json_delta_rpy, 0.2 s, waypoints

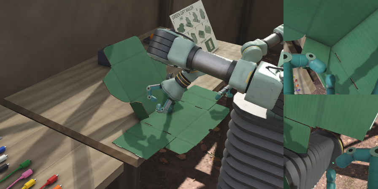R 327 -263 775, 11 38 -92, -29 -87 -39, 84, tips 0 -111 126, 17 9 108, -17 10 108. L 521 77 838, 53 37 -76, -15 -84 -52, 84, tips 0 112 126, 16 -9 108, -16 -10 108. Base. Camera -67 1107 1539, 46 -75 -48, -84 -55 5

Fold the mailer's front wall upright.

{"right": {"position": {"x": -30.3, "y": 17.6, "z": -23.0}, "rotation": {"roll": 10.4, "pitch": -3.6, "yaw": 3.7}, "thumb": {"thumb_x": 0.0, "thumb_y": -0.8, "thumb_z": -0.4}, "index": {"index_x": -0.1, "index_y": 0.0, "index_z": 0.1}, "middle": {"middle_x": 0.5, "middle_y": 0.2, "middle_z": -0.1}}, "left": {"position": {"x": -1.8, "y": 1.4, "z": -10.4}, "rotation": {"roll": 4.2, "pitch": -0.3, "yaw": 0.2}, "thumb": {"thumb_x": 0.0, "thumb_y": 1.3, "thumb_z": -0.9}, "index": {"index_x": -0.2, "index_y": 0.2, "index_z": 0.9}, "middle": {"middle_x": -0.3, "middle_y": 0.3, "middle_z": -0.1}}, "base": {"forward": -0.1, "left": -0.2, "turn_left": 0.0}}
